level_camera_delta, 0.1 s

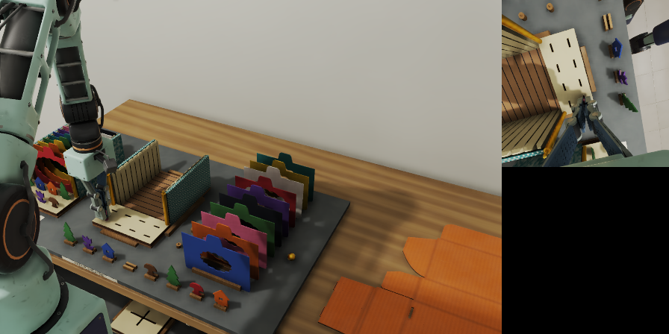R -357 763 937, 0 100 0, -47 0 -88, 2. Base. Camera 1620, 0 56 83, 100 0 0

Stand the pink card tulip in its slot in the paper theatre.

R500501500500500500498
